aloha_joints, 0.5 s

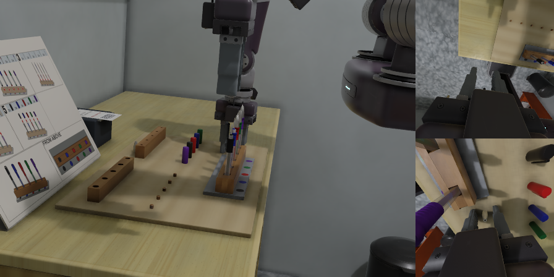R joints -4 34 44 94 0 7 -80, 382 -168 23, 0 0 -100, 99 -12 0, 34. L joints 25 1 29 109 0 41 -24, 347 320 256, 0 0 -100, 1 -100 0, 34. Torso joints 759. Base. Camera 256 1071 369, 15 -96 -25, -98 -17 9
[0.430, 0.014, 0.503, 1.910, -0.001, 0.717, -0.423, 0.36, -0.064, 0.598, 0.775, 1.640, 0.005, 0.127, -1.392, 0.36, 0.759, 0.000, 0.000, 0.000]

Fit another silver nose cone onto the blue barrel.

[0.430, 0.014, 0.503, 1.910, -0.001, 0.717, -0.423, 0.36, -0.063, 0.597, 0.775, 1.640, 0.003, 0.128, -1.391, 0.00, 0.759, 0.000, 0.000, 0.001]
